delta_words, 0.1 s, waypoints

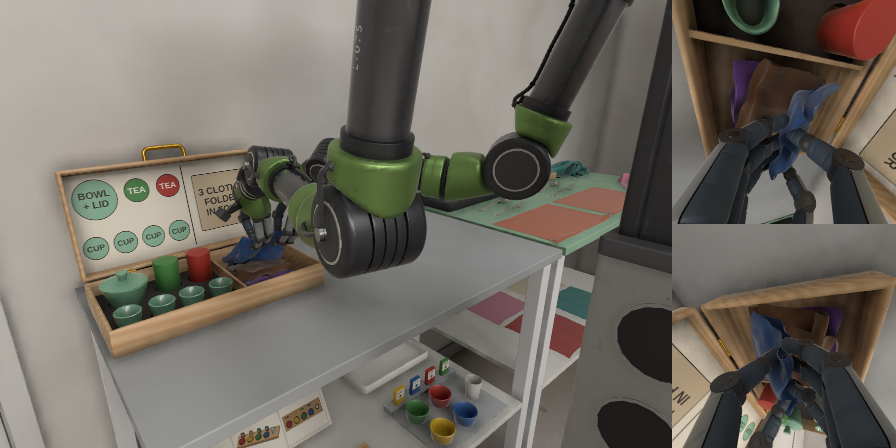R -133 345 915, -36 93 9, 50 28 -82, 0, tips 0 -9 146, 12 5 147, -12 7 148. L -180 336 874, -6 94 34, -67 -29 68, 0, tips 0 10 144, 12 -3 146, -12 -2 146. Base. Camera 1290, 0 32 95, 100 1 0

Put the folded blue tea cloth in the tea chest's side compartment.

R right 11 down 13 near 13 tipaway 1t500527485i500481490m500479489 L right 12 down 14 near 15 tipaway 0t500479489i500517490m500516491 B500500500
